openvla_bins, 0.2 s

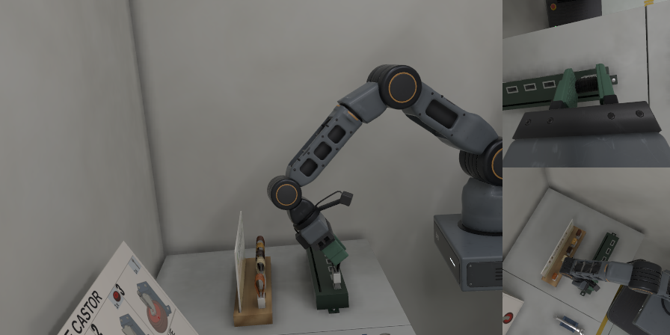R 196 194 1285, 65 74 15, -3 22 -97, 30. Camera 602, -10 -97 -22

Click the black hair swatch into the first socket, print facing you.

129 131 128 128 128 128 0
